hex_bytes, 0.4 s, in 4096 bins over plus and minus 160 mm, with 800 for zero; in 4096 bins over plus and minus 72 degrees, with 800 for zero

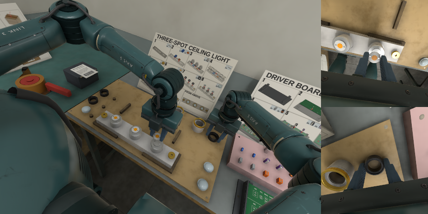R 296 496 362, 0 100 0, 79 0 -61, 41. L 44 409 286, 0 100 0, 87 0 -49, 27. Base. Camera 512, 9 70 71, 99 -13 0

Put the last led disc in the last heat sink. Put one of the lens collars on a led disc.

800800800800800800B687D8841852800800800FFF800800800
